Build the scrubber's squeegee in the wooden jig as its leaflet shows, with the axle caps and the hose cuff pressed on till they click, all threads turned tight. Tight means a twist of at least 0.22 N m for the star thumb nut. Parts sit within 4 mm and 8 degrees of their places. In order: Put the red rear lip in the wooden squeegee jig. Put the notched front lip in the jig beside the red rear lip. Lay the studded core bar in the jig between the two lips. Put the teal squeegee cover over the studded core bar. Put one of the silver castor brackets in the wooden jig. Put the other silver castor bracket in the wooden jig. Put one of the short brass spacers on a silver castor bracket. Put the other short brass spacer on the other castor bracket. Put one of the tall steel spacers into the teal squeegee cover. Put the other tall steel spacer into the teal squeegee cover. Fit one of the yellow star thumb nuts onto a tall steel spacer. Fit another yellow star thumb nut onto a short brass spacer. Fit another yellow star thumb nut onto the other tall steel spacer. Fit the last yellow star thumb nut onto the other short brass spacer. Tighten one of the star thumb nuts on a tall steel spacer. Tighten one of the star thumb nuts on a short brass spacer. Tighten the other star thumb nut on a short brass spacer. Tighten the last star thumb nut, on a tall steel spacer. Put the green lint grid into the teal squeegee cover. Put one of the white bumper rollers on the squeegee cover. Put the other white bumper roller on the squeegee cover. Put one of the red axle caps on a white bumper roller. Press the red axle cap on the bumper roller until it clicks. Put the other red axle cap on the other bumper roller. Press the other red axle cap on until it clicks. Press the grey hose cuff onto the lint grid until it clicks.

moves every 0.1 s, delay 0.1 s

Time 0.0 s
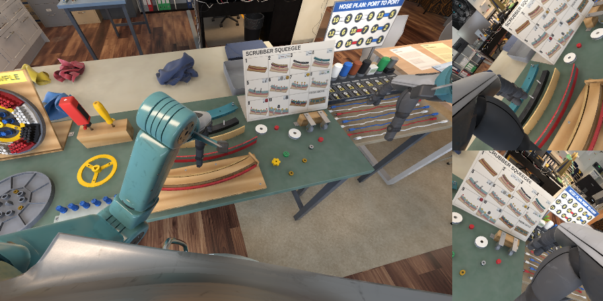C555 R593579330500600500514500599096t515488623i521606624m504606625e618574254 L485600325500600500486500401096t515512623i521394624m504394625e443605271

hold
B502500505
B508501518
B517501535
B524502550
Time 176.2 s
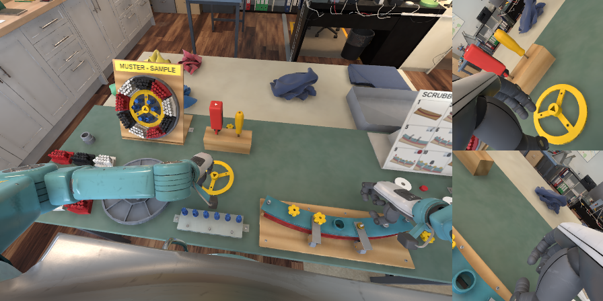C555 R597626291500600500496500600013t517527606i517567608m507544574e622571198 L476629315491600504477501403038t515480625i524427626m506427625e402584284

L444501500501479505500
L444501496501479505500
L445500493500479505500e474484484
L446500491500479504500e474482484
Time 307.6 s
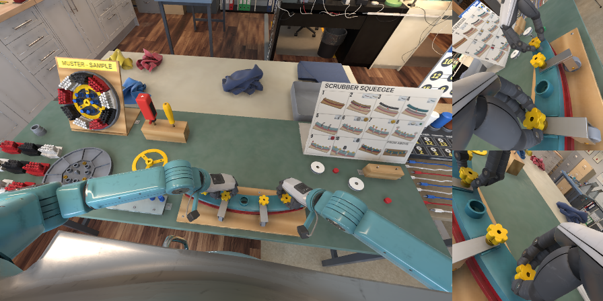C555 R549648304499600503479496598019t515531623i523562625m506567625e604598226 L499648308503600502403503477018t514468623i524432625m506437624e406586286

R501501501500549499500e442533491 L501501499499548500500
R501501501500551499500 L501501498499551500500
R502501501500553499500 L501501498499554500500
R502501501500554499500e433515513 L501501497499555500500
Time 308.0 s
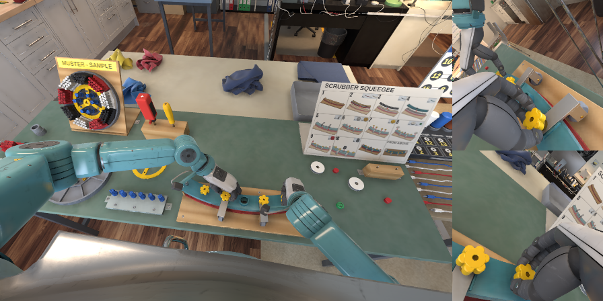C555 R548648305501600503550497586019t517531624i523562625m506567625e577610225 L500648309503600499411503546018t514468623i525432625m506437624e418579299

R502500500500551499500t499517495i499493498m500490497 L501501496499552501500t503484495i498512497m500507497
R502500499500532499500t499506498i500498499m500497499 L500500496499533501500t501495498i499504499m500502499
R502500498500512499500t499500500i500501500m500501500 L499500496500513501500t501500500i500499500m500499500
R503500497t500499500i500502500m500502500 L498500495t501500500i500498500m500498500
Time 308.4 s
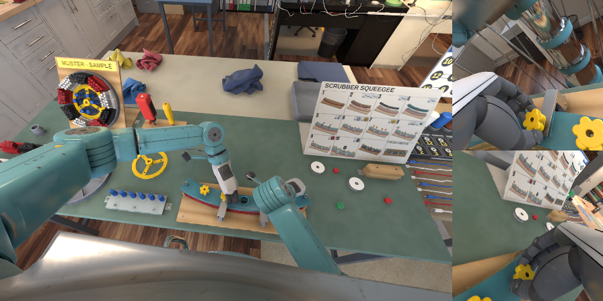C555 R549648305503600502590496544020t518529624i524562625m506567625e560612230 L500648308502600497451504587020t513470624i524432625m506437624e431577303

Rt499499500i499503500m500502500 L498500495t501501500i500497500m500497500
Rt499499500i499503500m500503500 Lt501501500i500497500m500497500
Rt498495500i499506500m500505500 Lt502505500i500495500m500493501
Rt496494500i500506501m500503500 Lt504506500i500497500m501492501
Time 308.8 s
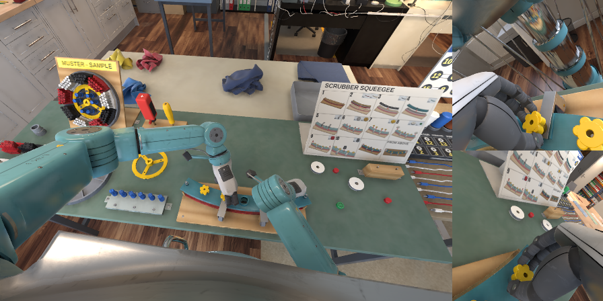C555 R550647305504600502590496543027t519526624i523567625m506570625e561612230 L500647307502600497452503588027t511474624i524429626m506434624e431577303

Rt495494500i500506501 Lt505506500i500499500
R500500500t496496500i501502500 Lt505504500m501498501
Rt499499500 Lt502502500
R500500501500496501500t500501500 L500500501500497500500t500499500m500501500
